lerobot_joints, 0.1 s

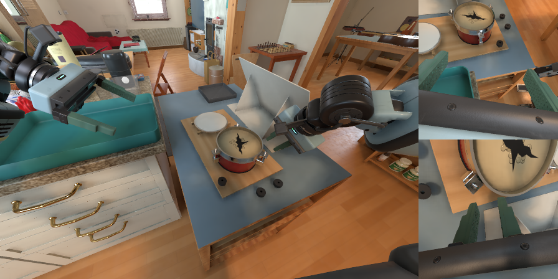R joints 125 64 -85 125 -102 77 -53, 507 -257 138, 42 14 -90, 81 40 44, 28. L joints 100 41 -35 94 -65 90 -46, 527 156 275, -6 -83 -56, -99 13 -10, 110. Torso joints 329. Base. Head -7 44. Camera 221 -11 454, 72 -9 -69, -13 -99 0
{"right_j1.pos": 125.0, "right_j2.pos": 64.4, "right_j3.pos": -84.8, "right_j4.pos": 125.4, "right_j5.pos": -102.5, "right_j6.pos": 76.5, "right_j7.pos": -52.7, "right_grip.pos": 25, "left_j1.pos": 100.0, "left_j2.pos": 41.0, "left_j3.pos": -35.2, "left_j4.pos": 94.1, "left_j5.pos": -65.1, "left_j6.pos": 89.6, "left_j7.pos": -46.4, "left_grip.pos": 100, "t1.pos": 329.1, "forward.pos": 0.0, "left.pos": 0.0, "turn_left.pos": 0.0, "pan.pos": -7.5, "tilt.pos": 43.8}

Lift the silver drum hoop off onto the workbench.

{"right_j1.pos": 121.6, "right_j2.pos": 65.2, "right_j3.pos": -83.2, "right_j4.pos": 125.9, "right_j5.pos": -109.9, "right_j6.pos": 70.7, "right_j7.pos": -26.2, "right_grip.pos": 25, "left_j1.pos": 100.1, "left_j2.pos": 41.0, "left_j3.pos": -35.2, "left_j4.pos": 94.1, "left_j5.pos": -65.1, "left_j6.pos": 89.6, "left_j7.pos": -46.3, "left_grip.pos": 100, "t1.pos": 328.5, "forward.pos": 0.0, "left.pos": 0.0, "turn_left.pos": 0.0, "pan.pos": -7.5, "tilt.pos": 43.8}
